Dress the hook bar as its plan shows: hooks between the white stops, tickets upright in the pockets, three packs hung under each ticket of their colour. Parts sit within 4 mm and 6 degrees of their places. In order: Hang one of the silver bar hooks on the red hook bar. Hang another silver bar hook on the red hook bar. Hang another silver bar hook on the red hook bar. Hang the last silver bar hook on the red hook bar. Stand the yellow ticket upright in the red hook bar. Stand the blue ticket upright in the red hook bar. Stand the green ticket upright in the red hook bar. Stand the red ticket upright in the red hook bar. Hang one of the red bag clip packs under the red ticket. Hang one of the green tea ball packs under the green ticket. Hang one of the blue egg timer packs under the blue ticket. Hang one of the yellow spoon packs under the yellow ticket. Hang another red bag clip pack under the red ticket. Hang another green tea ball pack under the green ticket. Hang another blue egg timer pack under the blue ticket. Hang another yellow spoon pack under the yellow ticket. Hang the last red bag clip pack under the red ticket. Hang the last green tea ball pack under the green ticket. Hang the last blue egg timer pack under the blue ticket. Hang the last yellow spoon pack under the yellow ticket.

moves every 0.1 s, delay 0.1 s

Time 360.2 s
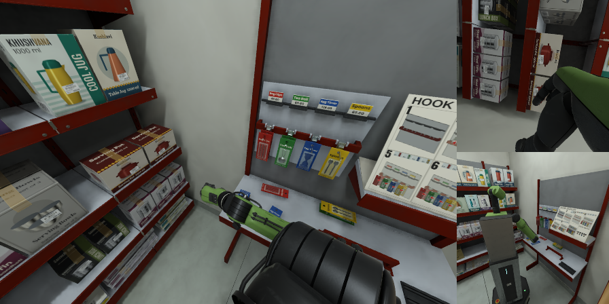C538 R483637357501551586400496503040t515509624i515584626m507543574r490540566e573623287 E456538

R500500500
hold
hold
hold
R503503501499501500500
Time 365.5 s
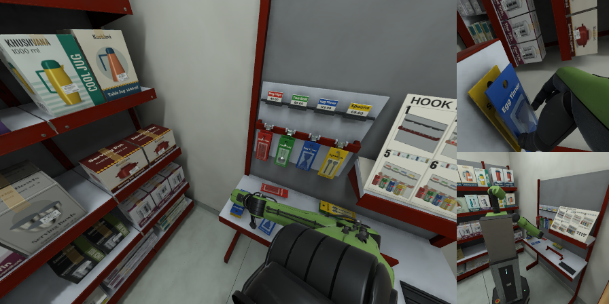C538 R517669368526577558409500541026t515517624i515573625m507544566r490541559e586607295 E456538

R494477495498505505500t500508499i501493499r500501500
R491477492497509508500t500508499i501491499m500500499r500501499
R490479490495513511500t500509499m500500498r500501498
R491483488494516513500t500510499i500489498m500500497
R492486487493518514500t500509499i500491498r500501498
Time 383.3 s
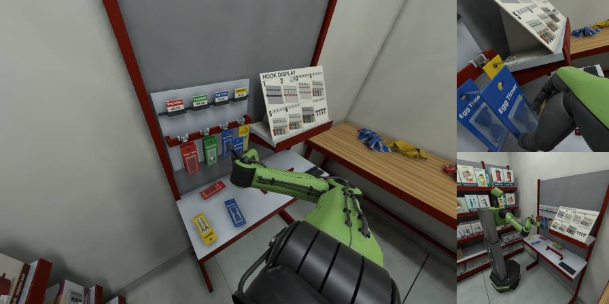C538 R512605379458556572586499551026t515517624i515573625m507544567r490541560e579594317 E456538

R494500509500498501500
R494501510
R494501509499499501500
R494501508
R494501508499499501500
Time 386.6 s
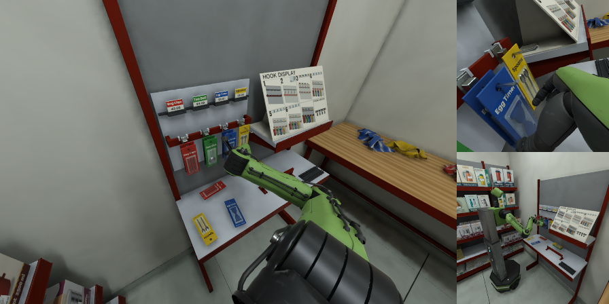C538 R506604387455556569585502553039t515510625i515584626m507544573r490540565e571602317 E456538

R512490482501502494500
R514496482500501489500
R513507487496498485500
R510517494492496482500
R507525500489495481500
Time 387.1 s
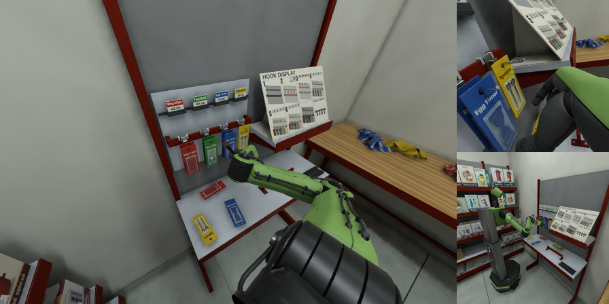C538 R513607380469570564581485556040t515509625i515584626m507544574r490540566e576598317 E456538

R506529502488493481500
R506531503488492481500
R506532503487492482500
R504533502487491483500
R503534501486490483500
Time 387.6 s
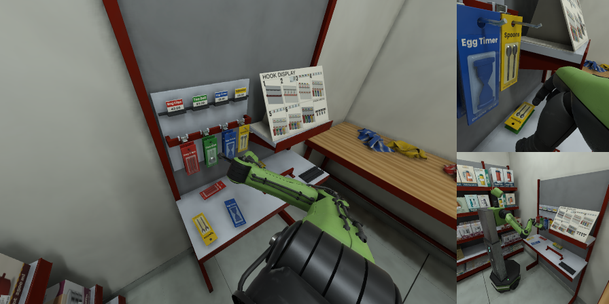C538 R517623381486588545567475570040t515509625i515584626m507544574r490540566e573605313 E456538

R503534500486490484500
R503534499486489485500
R502533498487489486500
R502532497487489487500
R501528497489490489500
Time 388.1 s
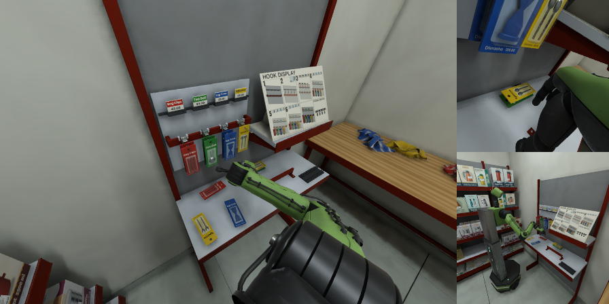C538 R519642379506598520544479587040t515509625i515584626m507544574r490540566e568613309 E456538

R500523497491491491500
R500517497493493494500
R500512498495496496500
R500506499498498498500
hold
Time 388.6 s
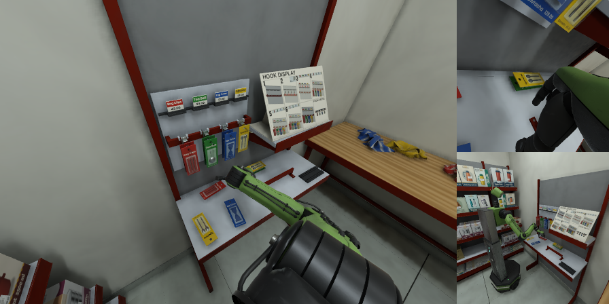C538 R520650378515598510532486594040t515509625i515584626m507544574r490540566e565617307 E456538

hold
R500500500500500500500
B500500498
B503500489
B508500473
R500500500 B513499455
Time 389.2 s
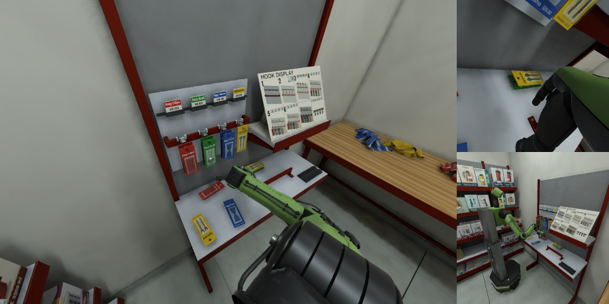C538 R520650378515598510532486594040t515509625i515584626m507544574r490540566e565617307 E456538

B516499443
R501501500 B517499440
B516499445
B513499456
B507500474
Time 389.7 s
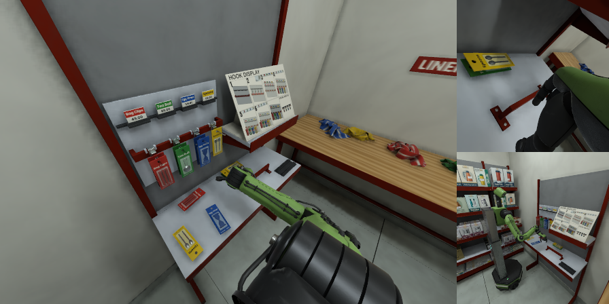C538 R520650377515598510532486594040t515509625i515584626m507544574r490540566e566617307 E456538

R499499500
R499498499
hold
hold
hold
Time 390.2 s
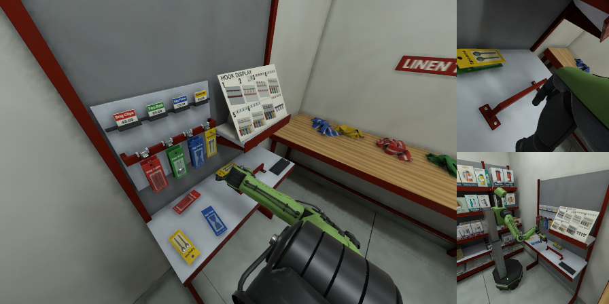C538 R520650377515598510532486594040t515509625i515584626m507544574r490540566e566617307 E456538

hold
hold
R498500503500498499500
R496501508499496499500
R492503515499492498500
R489504522499488496500
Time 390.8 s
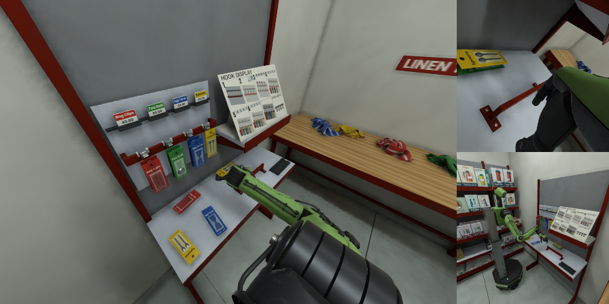C538 R519651380516598510528486595040t515509625i515584626m507544574r490540566e563617308 E456538

R487505528498484494500
R485505532499482493500
R486506533500481492500
R487507534500480491500
R488507534500480490500
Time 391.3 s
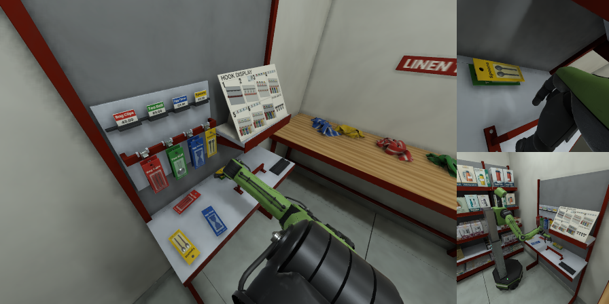C538 R512654396524596513496487599040t515509625i515584626m507544574r490540566e552619313 E456538

R489507533501480489500
R491507532502480489500
R492508530502481488500
R495508530502481487500
R496509529502482487500
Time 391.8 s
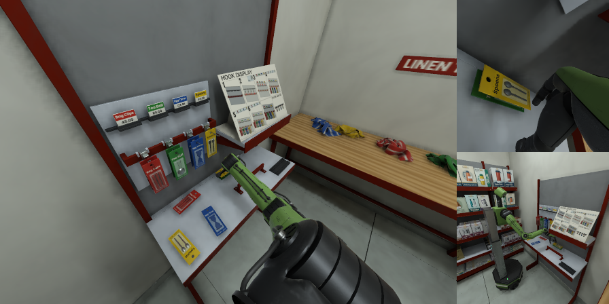C538 R507658415539588527456492589040t515509625i515584626m507544574r490540566e539617319 E456538

R498510527502483487500
R497510524502484487500
R493509518503486490500
R488507513503488493500
R486504507502491496500
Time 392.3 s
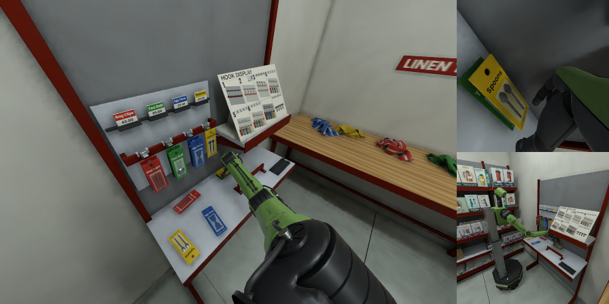C538 R504663427546578542433500574040t515509625i515584626m507544574r490540566e529613324 E456538

R487502503501495499500
R493501501501498500500
R498500500
hold
hold
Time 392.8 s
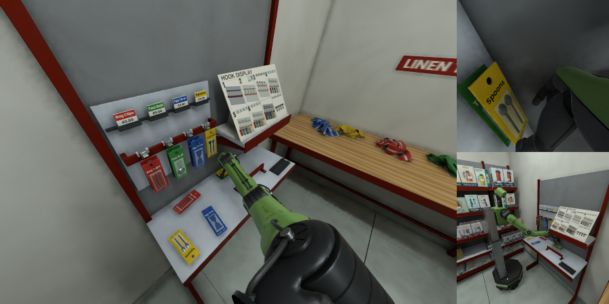C538 R501663428545577545429500571040t515509625i515584626m507544574r490540566e526613324 E456538

R499504500500500500500
R498508501
R497510501499499501500
R497511502
R497510501
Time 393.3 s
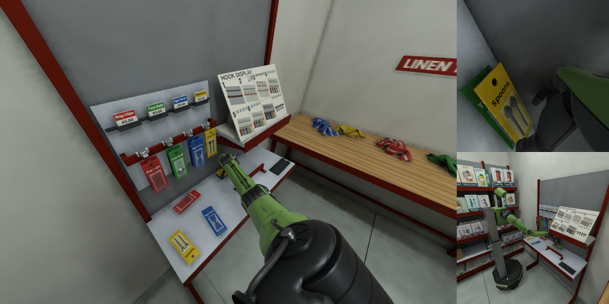C538 R500667429544578545429500570040t515509625i515584626m507544574r490540566e523612325 E456538

R498508501
R499506501
R499506501500500500500
R499503500
R499500500500500500500
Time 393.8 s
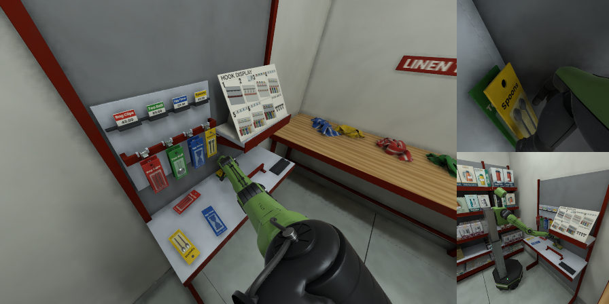C538 R499670429543578545428500570040t515509625i515584626m507544574r490540566e521610326 E456538

Rt500503500i500496500
R500500500t500504500i500495500
Rt500504500
Rt500504500i500495500
Rt500503500i500495500
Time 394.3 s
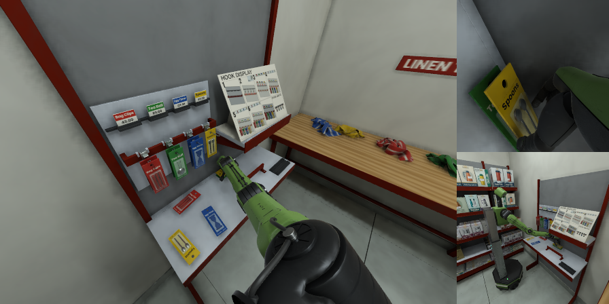C538 R499671429543578545428500570033t515513625i515578626m507544574r490540566e521610326 E456538

Rt500504500i500495500
Rt500504500i500494500
Rt500504500i500494500
Rt500500499i500499500
Rt500505499i500495499r500500499
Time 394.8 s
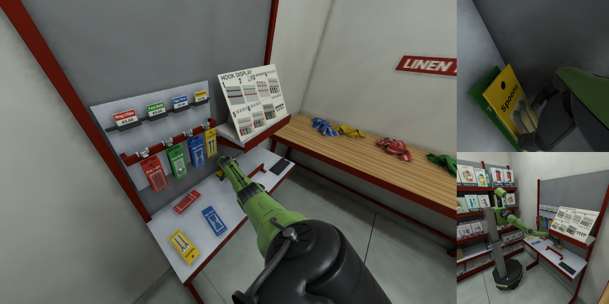C538 R499670429543578545428500570027t515516625i515573626m507544574r490540566e521610326 E456538

Rt501510499i501491498m500500497r500500497
Rt501511499i501490498
Rt501512499i502489498m500500497r500500497
Ri501489498m500500497r500500497
Rm500500497
Rm500500497r500500497
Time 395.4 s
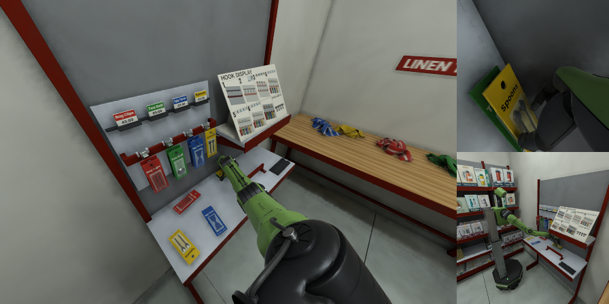C538 R499670429543578545428500570025t515518625i515572626m507544569r490540561e521610326 E456538

hold
R500499500m500500497r500501497
R500495500
R501490500
R505486497500502499500t500511498m500500497r500501498
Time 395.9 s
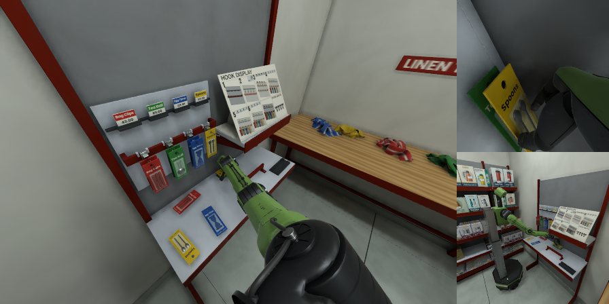C538 R499669429544578545428500570025t515518625i515572626m507544565r490541557e522611326 E456538

R510484495499504500500
R515485491498507501500
R517487487498510503500
R514487482498513507500
R508485479499515511500
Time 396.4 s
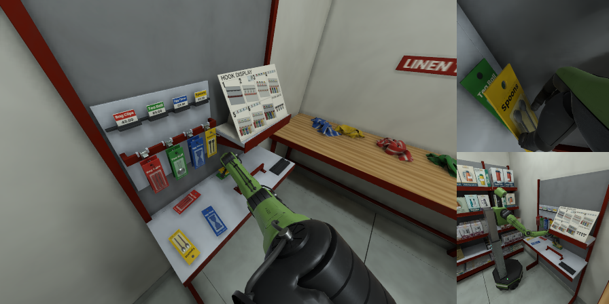C538 R506661423546581536440499580025t515518624i515573626m507544563r490542556e532615322 E456538

R501483477500516514500
R497482476501516516500
R495483476501516517500
R496484476501516518500
R496485475501517518500
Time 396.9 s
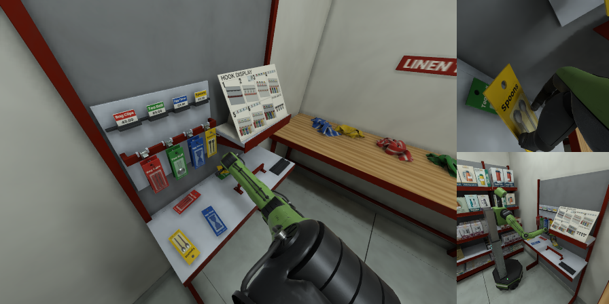C538 R504653410529592526468484593025t515518624i515572626m507544563r490542556e544618317 E456538

R497486475501517518500
R497487475501517518500
R497488475501517518500
R498487476501517518500
R499487477502517518500
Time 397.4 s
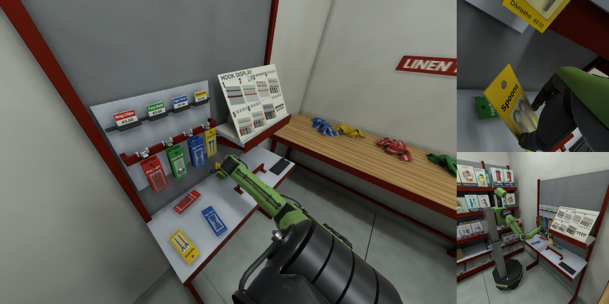C538 R502646397504597523505477597025t515518624i515572626m507544563r490542556e554619312 E456538

R499485479502516518500
R499483481503516518500
R498481483503516519500
R498479485504515519500
R498475487505514519500
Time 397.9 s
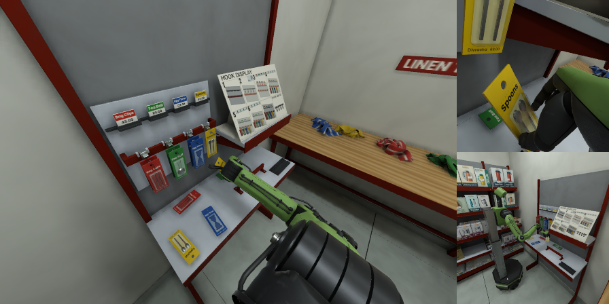C538 R501636387479593532541479589025t514518624i515572626m507544563r490542556e562616310 E456538

R498473489506514519500
R497470492506513520500
R497468495507512519500
R497465497508510518500
R497465499508508517500
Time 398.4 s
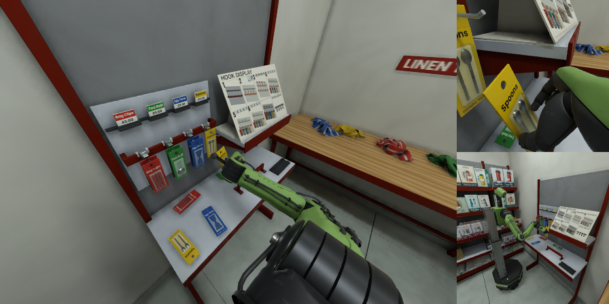C538 R499619384458576549565488575025t514518624i515572626m507544563r490542556e567611313 E456538

R497469501507506515500
R497473503506504512500
R498479503505503508500
R499485502504502505500
R499492501
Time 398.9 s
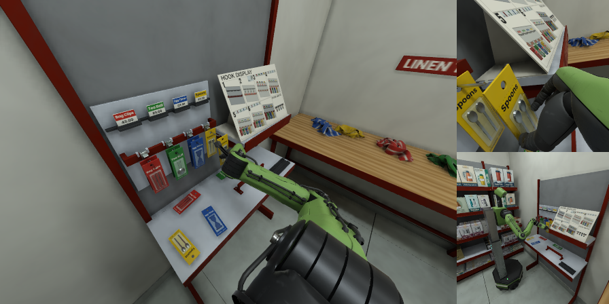C538 R498605385448561560573494568025t514518624i514572626m507544563r490542556e568606316 E456538

hold
R500500500
hold
R500500500500500500500
R496500502500500501500
R493500505499499501500
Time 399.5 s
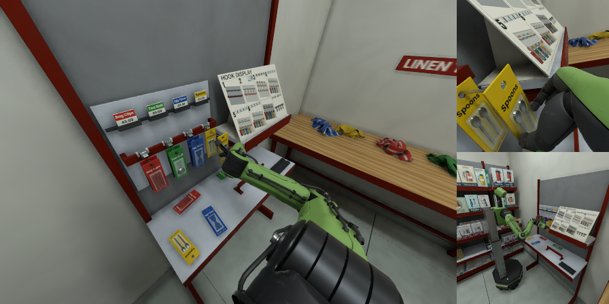C538 R496605386447560560573495569025t514518624i514572626m507544563r490542556e567607316 E456538

R491501508499499501500
R491501508499499502500
R492501507
R493501506499499501500
R492501506499499500500
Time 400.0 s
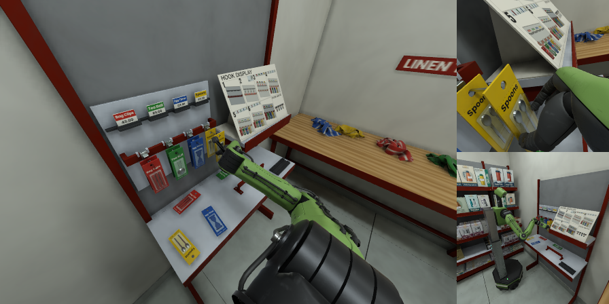C538 R492605390445560558572498570025t514518624i514572626m507544563r490542556e561611317 E456538

R492501507499499500500
R491501508499499501500
R490500509499499501500
R491500508499499501500
R493500506
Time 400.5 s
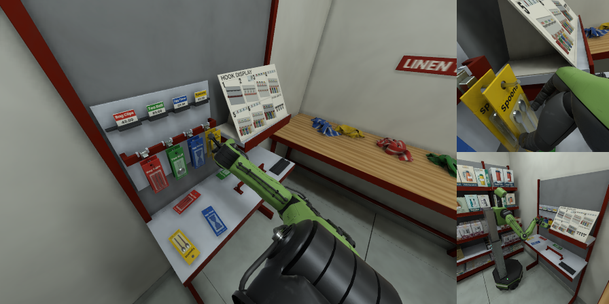C538 R487606394443561555570501571025t514518624i514572626m507544563r490542556e553614318 E456538

R496500503
R498500501500500500500
hold
R500499499
hold
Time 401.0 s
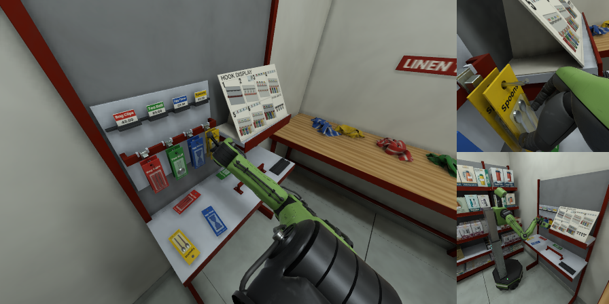C538 R486606395443561555570501572025t514518624i514573626m507544563r490542556e552614318 E456538

R500500500
R500501500
R500502500
R500502499500500500500
hold
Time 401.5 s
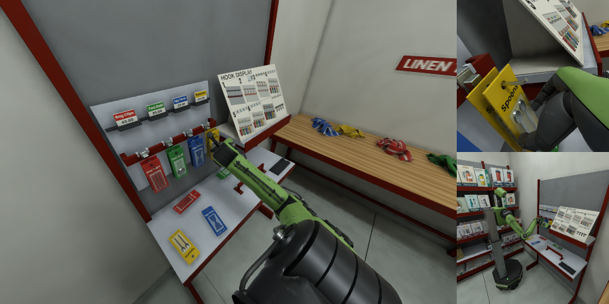C538 R487606395443561555570501572025t514518624i515572626m507544563r490542556e552614318 E456538

R500501500t500508499i502491498m500501500r500501500
Rt500502500i501497500
Rt500499500i500501500m500499500r500499500
Rt499498500i499502500m500499500r500499500
Rt499497500i499503500
Rt500496500i500504500
